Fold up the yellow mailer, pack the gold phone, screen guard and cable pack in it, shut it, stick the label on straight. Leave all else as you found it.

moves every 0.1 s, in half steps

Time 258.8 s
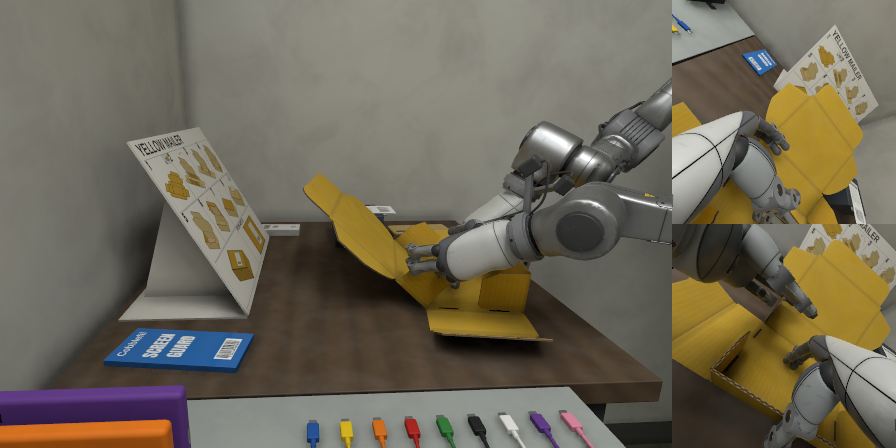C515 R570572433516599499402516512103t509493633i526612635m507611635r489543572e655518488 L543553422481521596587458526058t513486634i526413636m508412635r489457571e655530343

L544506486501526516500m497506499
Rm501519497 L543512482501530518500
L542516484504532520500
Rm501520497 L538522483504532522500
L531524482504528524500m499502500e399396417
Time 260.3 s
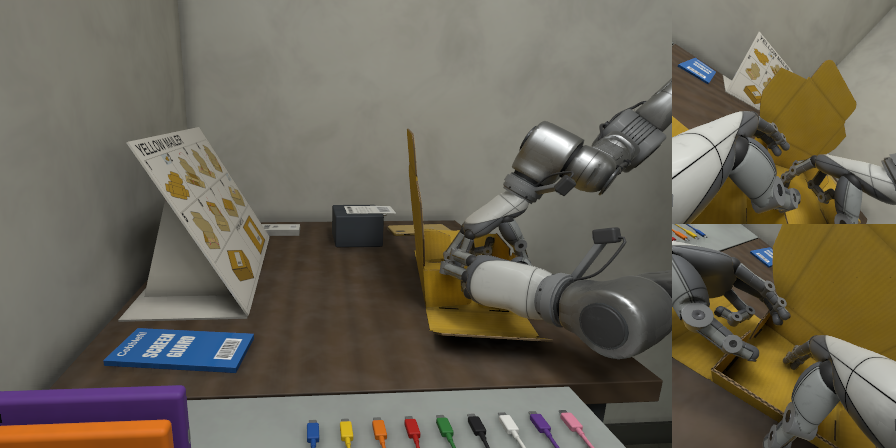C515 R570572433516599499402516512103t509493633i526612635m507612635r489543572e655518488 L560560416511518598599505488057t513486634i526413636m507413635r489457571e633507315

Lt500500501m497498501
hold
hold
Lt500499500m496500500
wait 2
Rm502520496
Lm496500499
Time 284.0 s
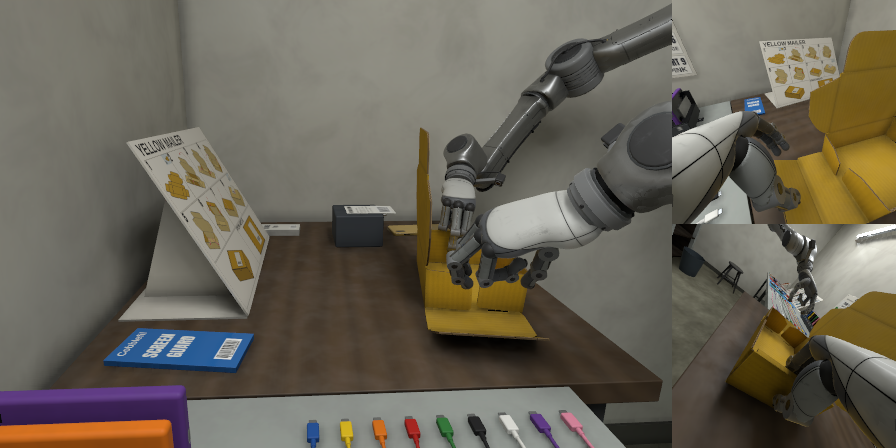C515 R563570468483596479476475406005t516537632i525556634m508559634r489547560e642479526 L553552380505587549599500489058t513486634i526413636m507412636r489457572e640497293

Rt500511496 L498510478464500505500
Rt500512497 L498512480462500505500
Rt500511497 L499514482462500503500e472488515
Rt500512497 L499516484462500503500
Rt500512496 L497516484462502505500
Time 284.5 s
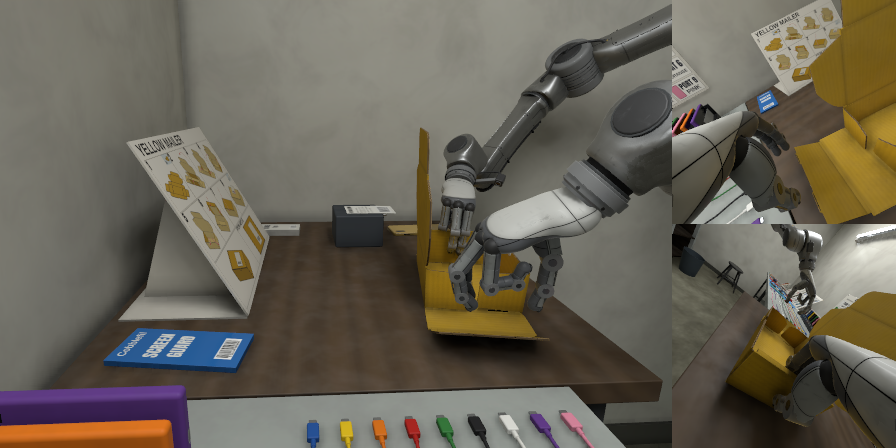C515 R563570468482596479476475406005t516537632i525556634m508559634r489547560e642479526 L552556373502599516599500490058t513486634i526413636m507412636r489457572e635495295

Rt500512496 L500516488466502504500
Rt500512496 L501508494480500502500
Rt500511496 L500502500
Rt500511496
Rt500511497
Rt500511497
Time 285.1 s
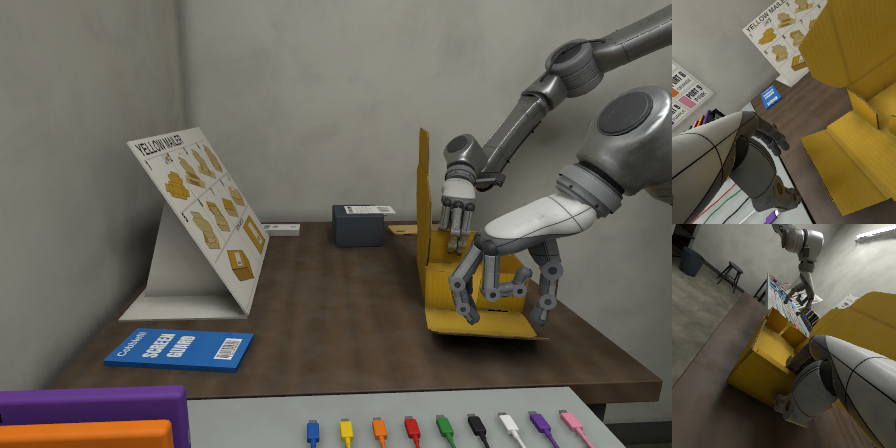C515 R563570468482596479476475406005t516537632i525556634m508559634r489547560e642479526 L552558370500600500599500489058t513486634i526413636m507412636r489457572e633495298

Rt500512497
Rt500512497 L501498504
Rt500512496
Rt500512496 L501498504
Rt500511496
Rt500511496
Rt500511496
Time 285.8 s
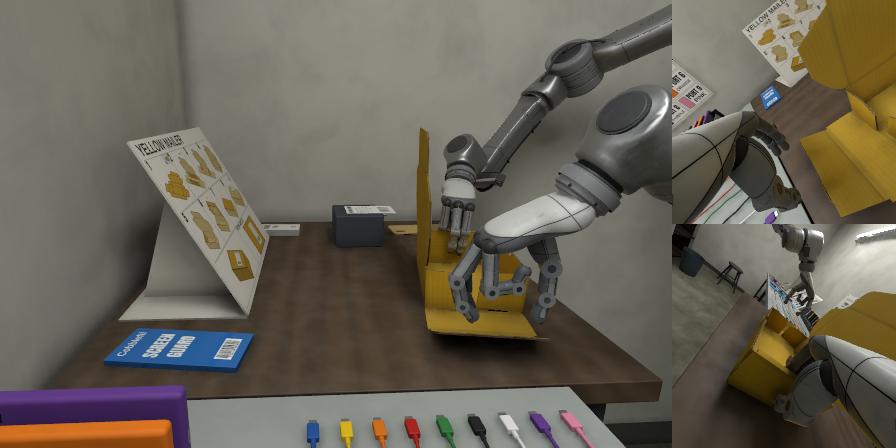C515 R563570468482596479476475406005t516537632i525556634m508559634r489547560e642479526 L552558371500600501599500489058t513486634i526413636m507412636r489457572e632495299

Rt500511497 L500510502500502502500
Rt500512497 L501528504500506502500
Rt500512497 L501544506501508504500
Rt500512496 L501552506501508506500
Rt500512496 L503550506501508508500
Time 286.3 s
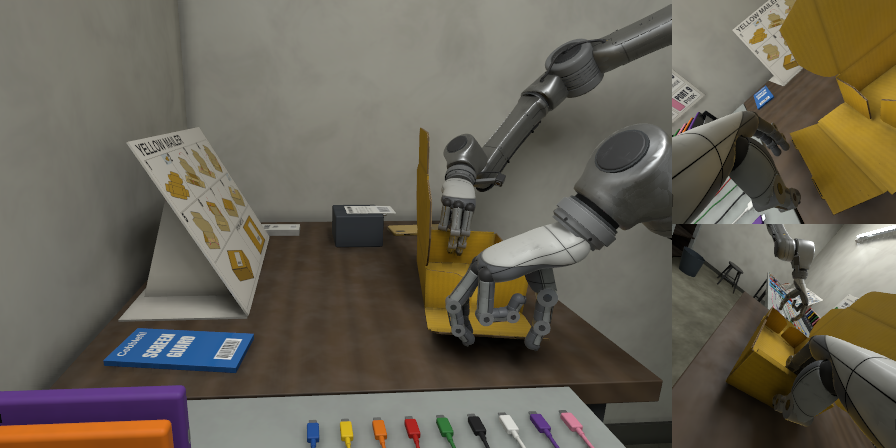C515 R563570468482596479476475406005t516537632i525556634m508559634r489547560e642479526 L552568372497600501599503483058t513486634i526413636m507412636r489457572e635500300

Rt500512496 L503542506504508509500e516520507
Rt500511496 L506528511507508515500e523524504
Rt500511496 L508510521511510524500e540538505
Rt500512496 L510500531514512530500
Rt500512497 L511494539514512532500
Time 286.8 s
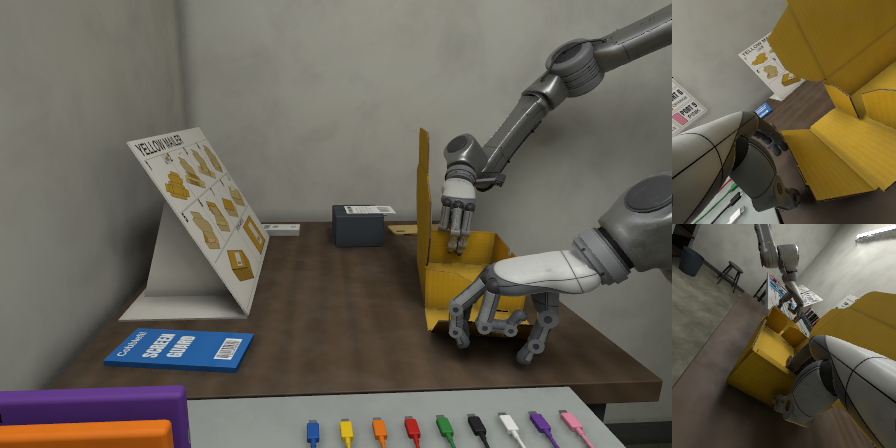C515 R563570468482596479475476406005t516537632i525556634m508559634r489547560e642479526 L552571376477597510594525476058t513486634i523412635m507412636r489457572e644508301

Rt500512497 L515496546514514532500
Rt500512497 L515498550514516532500
Rt500512496 L511492547514516532500i502501500
Rt500512496 L510490545514514530500
Rt500511496 L510490545511516526500
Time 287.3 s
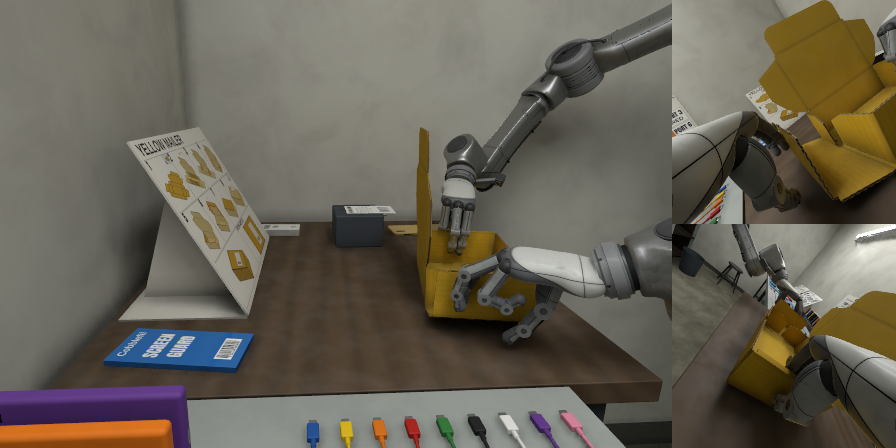C515 R563570468482596479475475406005t516537632i525556634m508559634r489547560e642479526 L554569388455586524581551470058t513486634i525412636m507412636r489457572e661524312

Rt500511496 L511492547509518525500
Rt500512496 L511494547508520521500
Rt500512497 L510496545505518515500
Rt500512497 L508488541501518514500i502501500
Rt500512497 L505478536496522513500
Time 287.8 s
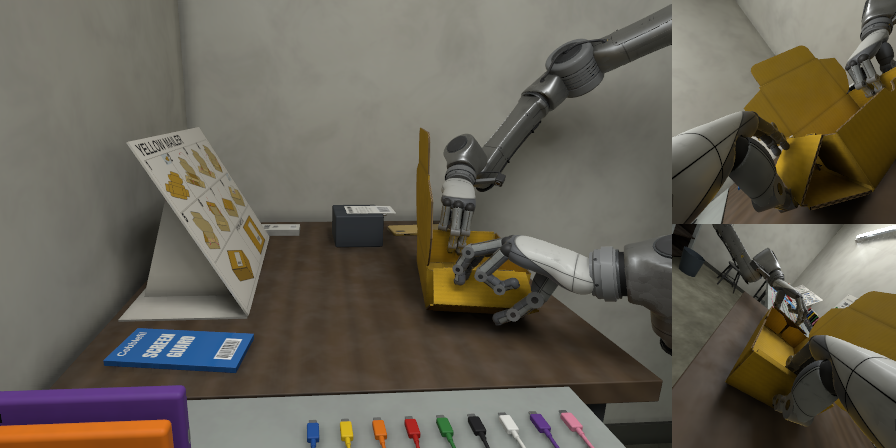C515 R563570468482596479476475406005t516537632i525556634m508559634r489547560e642479526 L556566400446575537563566459059t512487634i527412636m507412636r489457572e673534331

Rt500512496 L502474534494526511500
Rt500512496 L501472536491530508500
Rt500512496 L503478536488532502500
Rt500512496 L502484532487534498500e423458455
Rt500512496 L501490528489534496500t500498500i499501500e426460471
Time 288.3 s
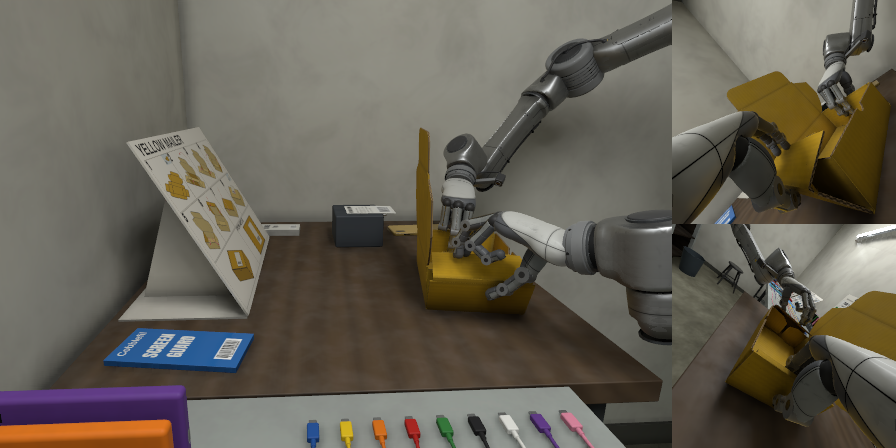C515 R563570468482596479476475406005t516537632i525556634m508559634r489547560e642479526 L557560409453577544547563439059t512488634i527412636m507412636r489457572e659527321

Rt500512496 L501494526489530496500i499501499e429460480
Rt500512496 L500498522489528496500t501497499i499502499
Rt500512496 L499500518489528494500
Rt500512496 L498500513491520496500t501497499
Rt500512496 L499500504496510499500
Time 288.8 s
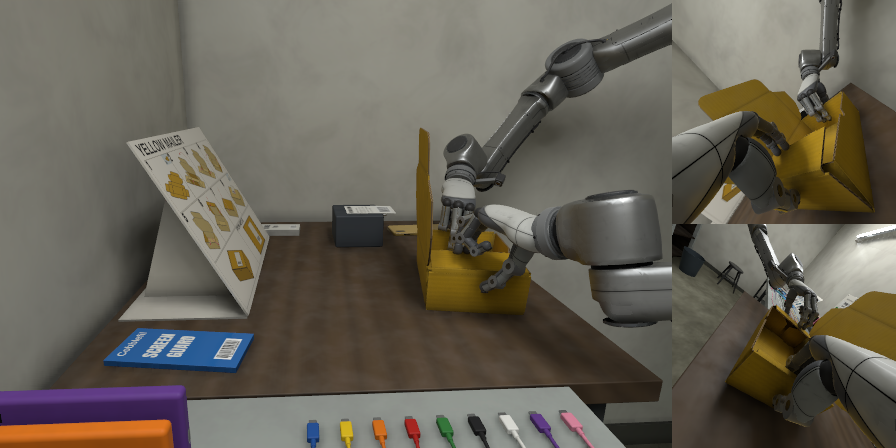C515 R563570468482596479476475406005t516537632i525556634m508559634r489547560e642479526 L557560414467583545532555423057t513486633i526413635m507412636r489457572e644518318

Rt500512497 Li499500501
Rt500512497 Lt500497501
Rt500512496 Li499501501m500501500
Rt500512496 L498502509494504499500t500499501i500504500m500504500
Rt500512496 L493506518485514497500i500508500m500508500
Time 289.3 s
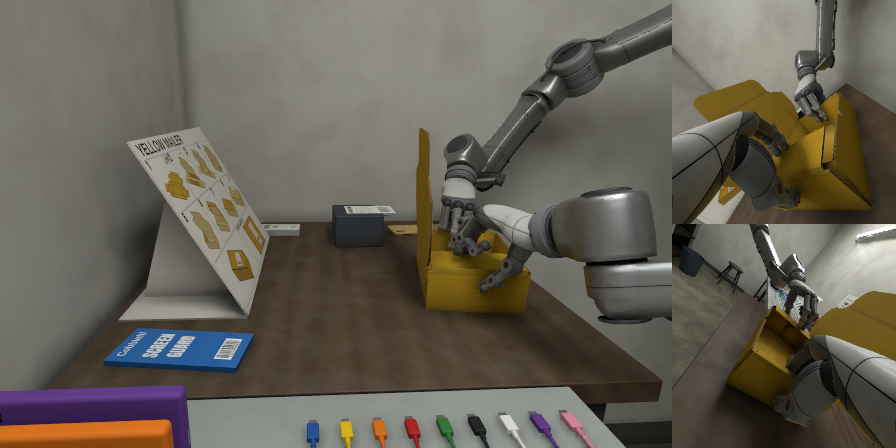C515 R563570468482596479476476406005t516537632i525556634m508559634r489547560e642479526 L557561415469584544529552420056t513486634i525414636m507414636r489457572e642516318

Rt500512496 L493510518480520493500i501511500m500510500
Rt500512496 L498512511476524492500i501500500m500501500
Rt500512496 L505514503476526492500t501491499i500498500m500501499r500500498
Rt500512496 L506514501478526492500t500492499i499498499r500500497
Rt500512496 L504514499479524494500t500494499r500500497
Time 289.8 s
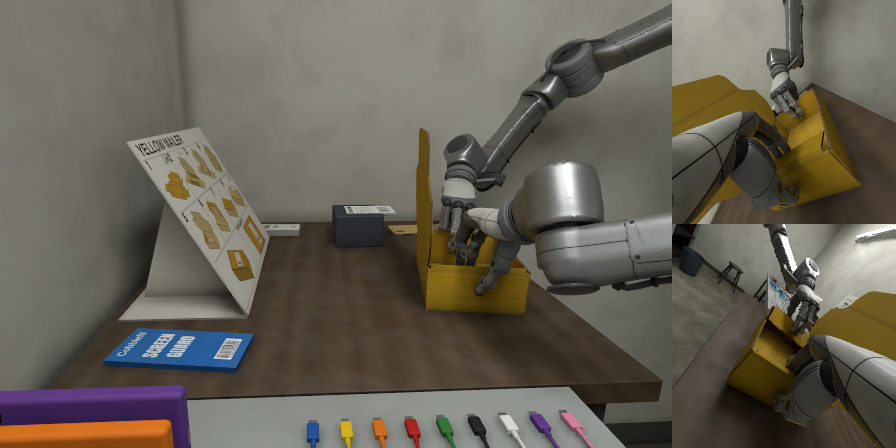C515 R563570468482596479476475406005t516537632i525556634m508559634r489547560e642479526 L558565416484594531512533406046t513481634i525418635m507418635r489456570e626504320

Rt500512496 L504512499480522493500t500494499i500504499m500505499r500500498
Rt500512497 L501508496489516494500t500495500i500504500
Rt500512497 L501504494499508496500t500495500m500505500r500499499
Rt500512496 L501504494506502499500t500496500i500503500m500504500
Rt500512496 L501504492508500499500t500495500i500503500m500504500
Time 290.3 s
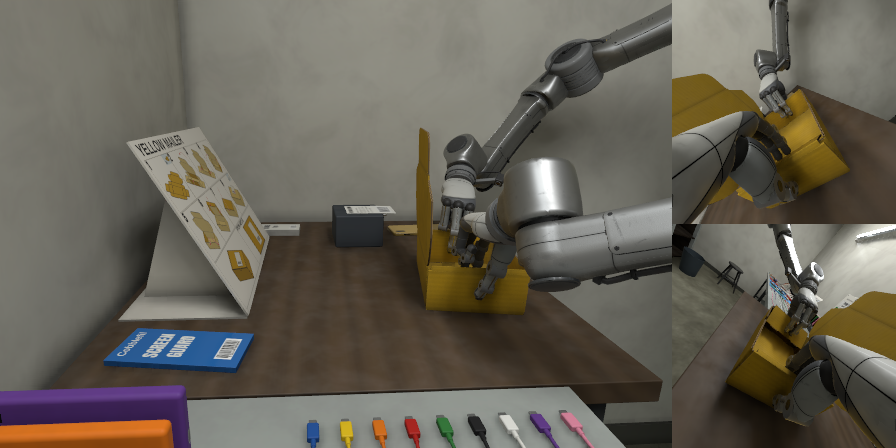C515 R563570468482596479476475406005t516537632i525556634m508559634r489547560e642479526 L558567415489595529503529404038t514476634i525422635m507421635r489456568e622501323

Rt500512496 L501504494510502498500t500495499i500503500m500504499
Rt500512496 L503506493508502499500t500496499i500504500m500506499
Rt500512496 L501506492508500499500t499496500m500507499
Rt500512496 L500506490508500499500t499498500
Rt500512496 L500506490508500499500t499498500i500505499
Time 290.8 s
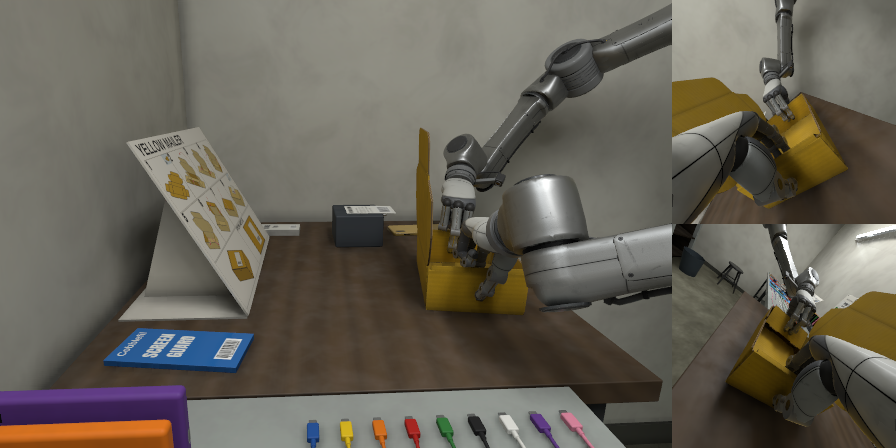C515 R563570468482596479476475406005t516537632i525556634m508559634r489547560e642479526 L558567414491593537502537407035t515473634i526422636m507421636r489456568e625505324

Rt500512496 L500508490506500499500t499499500
Rt500512496 L500508490t499498499i500504499m500506498
Rt500511496 Lt499499499
Rt500511496 L501504492500500500500t499499499i499505499
Rt500511496 Lt499500500
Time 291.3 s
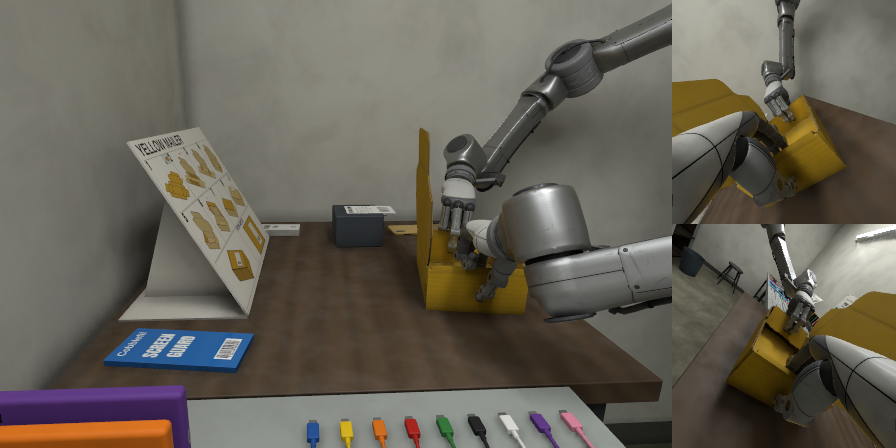C515 R563570468482596479476475406005t516537632i525556634m508559634r489547560e642479526 L558568413492592539502540408035t515471633i526421636m507419636r489456568e626507325

Rt500512497 L501504494t499500500
Rt500512497 Lt499500500
Rt500512497 L500500500500500500500t499500500
Rt500512496 Lt499500500
Rt500512496 Lt499499500
Rt500512496 Lt499499500
Rt500512496 L500500500500500500500t499499500
Rt500512496 Lt499499500
